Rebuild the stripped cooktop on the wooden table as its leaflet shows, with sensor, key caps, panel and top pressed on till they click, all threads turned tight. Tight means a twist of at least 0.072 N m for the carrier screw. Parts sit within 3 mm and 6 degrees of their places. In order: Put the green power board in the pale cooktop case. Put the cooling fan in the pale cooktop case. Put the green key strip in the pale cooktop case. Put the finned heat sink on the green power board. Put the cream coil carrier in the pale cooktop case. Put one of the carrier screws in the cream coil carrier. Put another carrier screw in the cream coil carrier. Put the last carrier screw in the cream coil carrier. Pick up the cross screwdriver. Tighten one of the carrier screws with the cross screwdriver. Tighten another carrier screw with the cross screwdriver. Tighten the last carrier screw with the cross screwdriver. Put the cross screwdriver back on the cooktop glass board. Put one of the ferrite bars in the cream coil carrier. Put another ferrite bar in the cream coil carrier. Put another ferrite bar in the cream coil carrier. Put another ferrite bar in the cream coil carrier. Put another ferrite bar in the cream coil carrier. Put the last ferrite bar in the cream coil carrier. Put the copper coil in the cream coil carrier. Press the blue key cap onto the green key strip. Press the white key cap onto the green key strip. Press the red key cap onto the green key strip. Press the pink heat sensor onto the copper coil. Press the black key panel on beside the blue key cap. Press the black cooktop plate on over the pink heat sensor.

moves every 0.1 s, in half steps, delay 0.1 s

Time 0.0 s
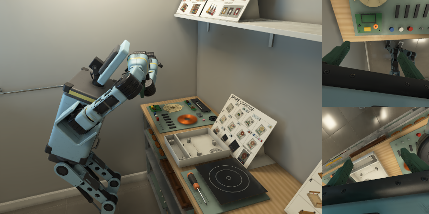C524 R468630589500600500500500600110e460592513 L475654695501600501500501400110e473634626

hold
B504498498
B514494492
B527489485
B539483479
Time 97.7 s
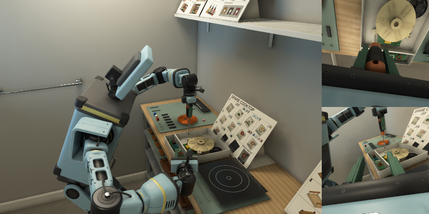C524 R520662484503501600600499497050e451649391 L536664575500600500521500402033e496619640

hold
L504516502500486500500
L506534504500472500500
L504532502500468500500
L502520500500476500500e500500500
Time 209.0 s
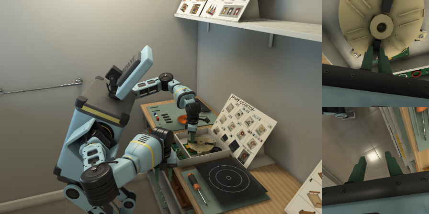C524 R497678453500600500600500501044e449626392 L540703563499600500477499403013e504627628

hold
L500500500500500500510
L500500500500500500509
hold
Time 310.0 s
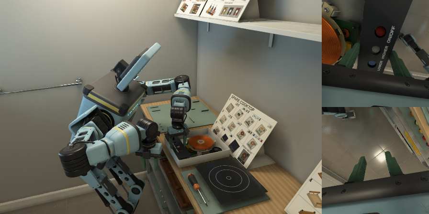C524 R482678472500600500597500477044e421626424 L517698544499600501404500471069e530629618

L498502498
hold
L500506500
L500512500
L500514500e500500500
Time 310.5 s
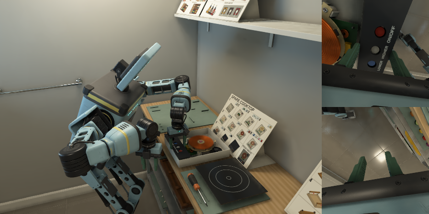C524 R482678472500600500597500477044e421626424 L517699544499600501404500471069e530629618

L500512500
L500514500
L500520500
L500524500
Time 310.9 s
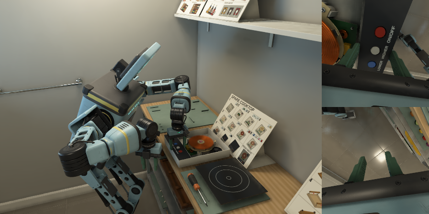C524 R481678473500600500597500477044e421626424 L517700544499600501404500471069e530629618

L500530500
hold
hold
L500524500
L500516500
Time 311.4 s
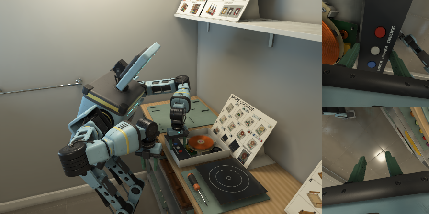C524 R481678473500600500597500477044e421626424 L517700544500600501404500471069e530629617

L500508500
L500502500
L500500500
L500498500
hold
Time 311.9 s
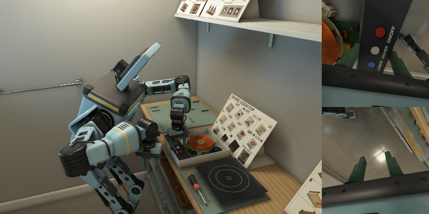C524 R482678472500600500597500477044e421626424 L517700544499600501404500471069e530630618

L500498500
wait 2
L500490500
L500482500
hold
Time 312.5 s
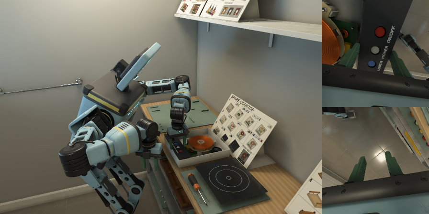C524 R482678472500600500597500477044e421626424 L517698544500600501404500471069e530629618

hold
L500500500
hold
L500500500
L500502502
L502506502
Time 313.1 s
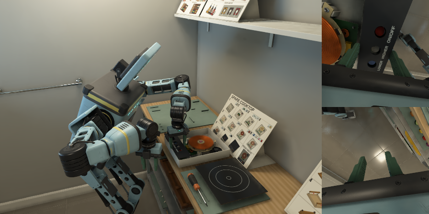C524 R482678472500600500597500477044e421626424 L517697544499600501404500471069e530628618

hold
hold
hold
hold
L498502498
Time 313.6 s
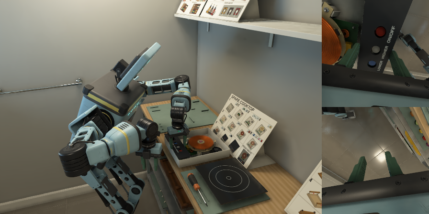C524 R482678472500600500597500477044e421626424 L517698544499600501404500471069e530629618

L500506498
L500510500
L500512500
L500512500
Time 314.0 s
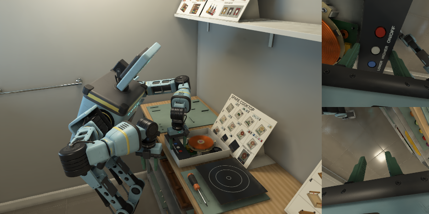C524 R482678472500600500597500477044e421626424 L517699544499600501404500471069e530629618

L500512500
L500518500
L500524500
L500530500500500502500
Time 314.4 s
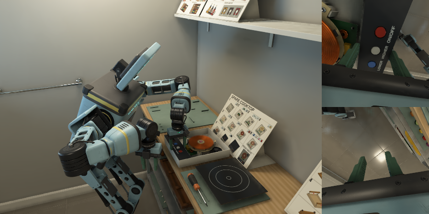C524 R481678473500600500597500477044e421626424 L517700544500600501404500471069e530630618

L500532500e502512498
hold
hold
hold
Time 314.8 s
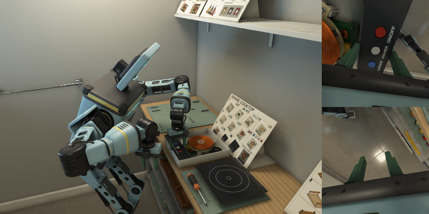C524 R481678473500600500597500477044e421626424 L517700544500600501404500471069e530629617

L500524500
L500516500
L500508500
L500504500
L500500500
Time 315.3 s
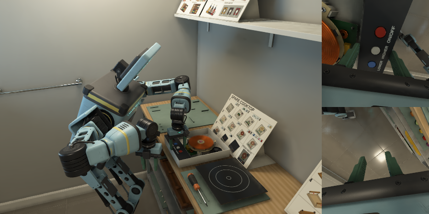C524 R482678472500600500597500477044e421626424 L517700544499600501404500471069e530629618

L500498500
hold
L500498500
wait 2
L500490500
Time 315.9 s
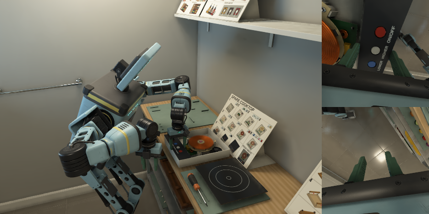C524 R482678472500600500597500477044e421626424 L517700544499600501404499471069e530629618

L500484500
L500488500
hold
hold
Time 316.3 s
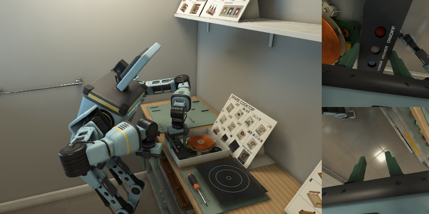C524 R482678472500600500597500477044e421626424 L517697544499600501404499471069e530628618

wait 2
L500502500
L500504500
L500504500
hold
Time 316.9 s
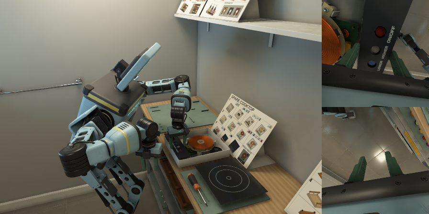C524 R482678472500600500597500477044e421626424 L517698544499600501404499471069e530629618

hold
L500506500
L500512500
L500514500
L500514500
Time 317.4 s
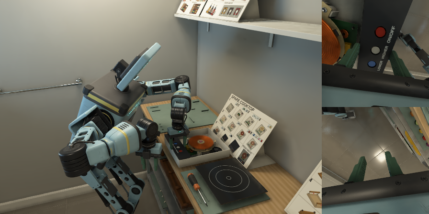C524 R482678472500600500597500477044e421626424 L517699544499600501404499471069e530630618

L500514500
L500520500
L500526502
L500534502
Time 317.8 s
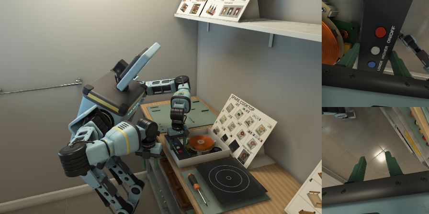C524 R481678473500600500597500477044e421626424 L517700544499600501404500471069e530630618

hold
L500534500500502502500
hold
hold
L500526502
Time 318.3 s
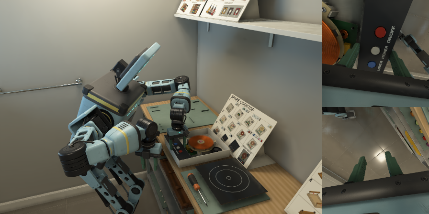C524 R481678473500600500597500477044e421626424 L517700544500600501404500471069e530630617

L500518502e500502500
L500510500
L500502500
L500500500
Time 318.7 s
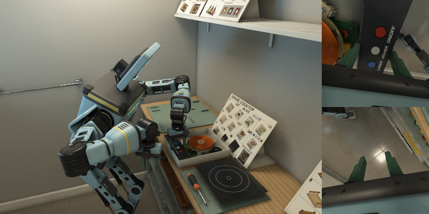C524 R482678472500600500597500477044e421626424 L517700544499600501404500471069e530629618

L500498500
hold
hold
hold
L502490500
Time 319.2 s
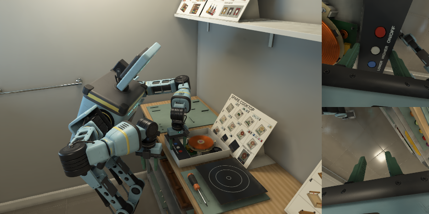C524 R482678472500600500597500477044e421626424 L517700544499600501404499471069e530629618

L500484500
L500488500
hold
hold
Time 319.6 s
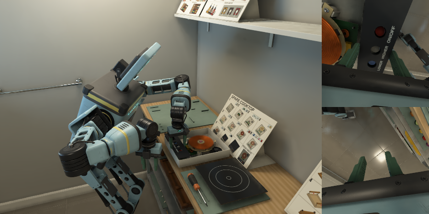C524 R482678472500600500597500477044e421626424 L517697544499600501404500471069e530628618

hold
L500502500
L500504502500498500500
hold
L500502500
hold
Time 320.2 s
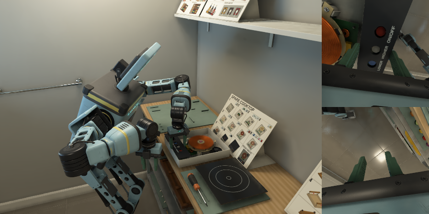C524 R482678472500600500597500477044e421626424 L517698544499600501404500471069e530628618

hold
L498500500502500500500
L498502500
L500506500
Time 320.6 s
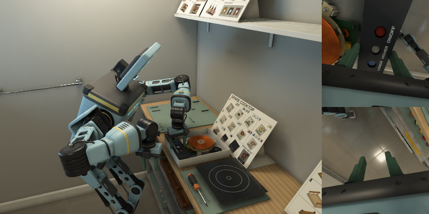C524 R482678472500600500597500477044e421626424 L517698544499600502404500471069e530628618

L500510500
L500512500
L500512500
L500514500
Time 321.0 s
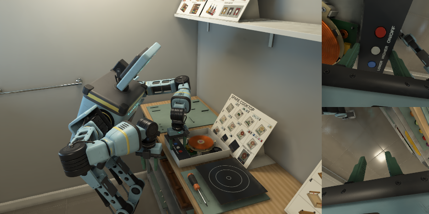C524 R482678472500600500597500477044e421626424 L517700544499600501404500471069e530629617

L500520500
L500528500
L500536500
hold
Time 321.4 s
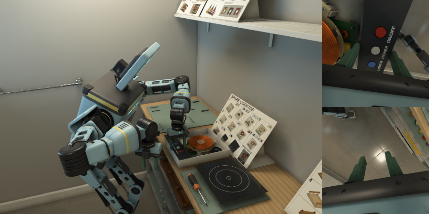C524 R481678473500600500597500477044e421626424 L517700544500600501404500471069e530630617

hold
L500528500
L500518500
L500510500
L500504500
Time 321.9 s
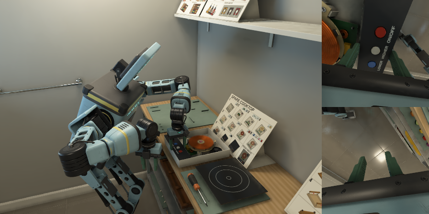C524 R481678473500600500597500477044e421626424 L517700544500600501404500471069e530630617

L500500500e500494498
L500498500e500494498
Le500498498
hold
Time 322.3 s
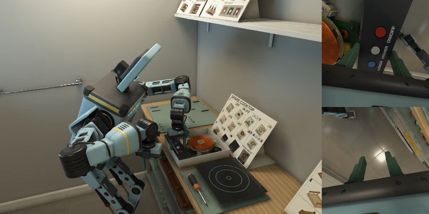C524 R481678472500600500597500477044e421627424 L517700544499600502404500471069e530629617

hold
hold
L500492500
L500484500
L500486500
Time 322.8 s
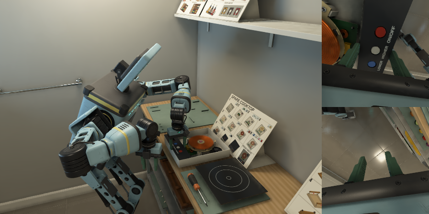C524 R482678472500600500597500477044e421627424 L517699544499600502404500471069e530629617

hold
hold
hold
L502504500
L502506500
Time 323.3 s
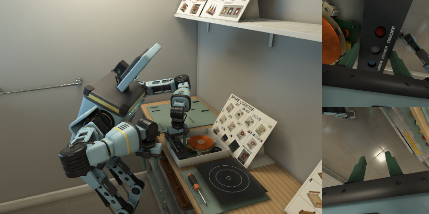C524 R482678472500600500597500477044e421627424 L517697544499600502404500471069e530628617

hold
hold
hold
L498500500498500500500
L498502500
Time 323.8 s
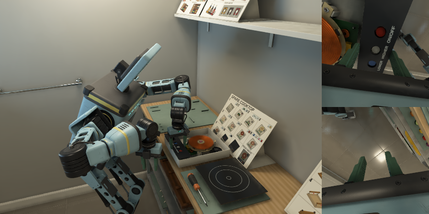C524 R482678472500600500597500477044e421627424 L517698544499600502404500471069e530629617

L500506500
L500508500
L500508500
L498506500
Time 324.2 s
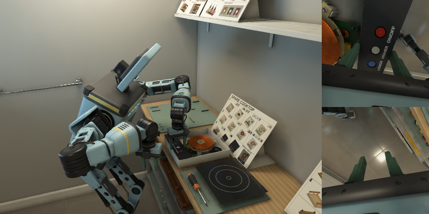C524 R482678472500600500597500477044e421627424 L517699544499600501404500471069e530629618

L500506500
L500504500
hold
L500504500500502500500
hold
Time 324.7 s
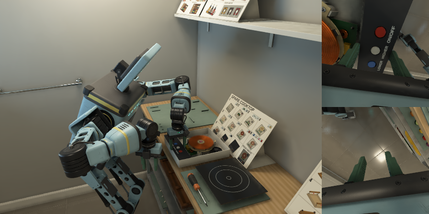C524 R482678472500600500597500477044e421627424 L517700544499600501404500471069e530630618

hold
L500504500500500500510
L500504500500500500508
hold
hold
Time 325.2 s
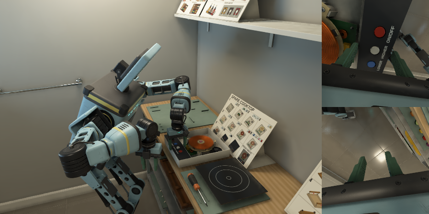C524 R481678472500600500597500477044e421627424 L516700544499600501404500471077e530630618

hold
L502500502
L502498502
L502498500
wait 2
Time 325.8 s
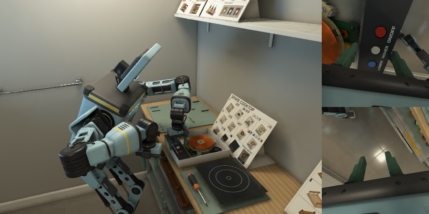C524 R482678472500600500597500477044e421627424 L517700544499600501404500471077e530630618

L500500500500500500481
hold
hold
hold
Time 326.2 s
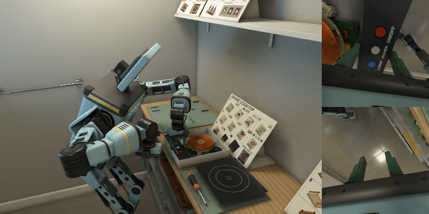C524 R482678472500600500597500477044e421627424 L517700544499600501404500471069e530630618

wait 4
L500502500
L500508500
L500512500
L500518500e500502498
L500522500
L500526500
L500526500
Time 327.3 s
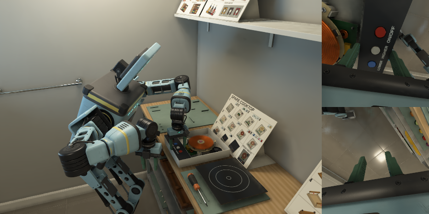C524 R481678473500600500597500477044e421626424 L517700544499600501404500471069e530629617

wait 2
L500520500
L500514500
L500508500
L500502500
